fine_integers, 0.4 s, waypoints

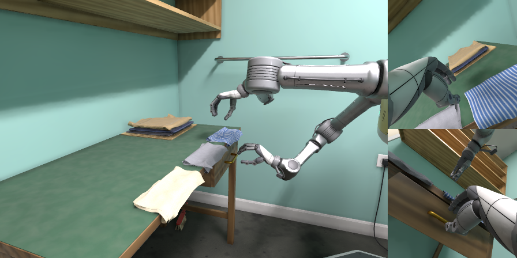R 658 -62 720, 93 13 -34, 34 5 94, 32, tips 15 26 134, 25 75 135, 6 75 135, -12 75 131. L 751 -9 933, 31 3 -95, -95 -10 -31, 38, tips 14 -24 134, 25 -78 135, 6 -78 135, -11 -79 131. Base. Camera 265 1093 1171, 48 -84 -25, -87 -50 -1
65784,-6208,71960,13733,15792,11044,3228,1456,2638,13437,2477,7508,13549,646,7464,13507,-1162,7510,13094,75081,-950,93340,-21506,19384,-3075,3785,1413,-2358,13409,2471,-7757,13536,630,-7769,13525,-1125,-7852,13094,0,0,0

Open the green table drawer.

70413,-5509,70146,13734,15796,11045,3250,1444,2604,13415,2474,7508,13551,648,7489,13495,-1165,7507,13097,75090,-949,93332,-21502,19383,-3070,3810,1419,-2309,13412,2450,-7719,13520,640,-7854,13533,-1122,-7855,13091,-2,10,-1
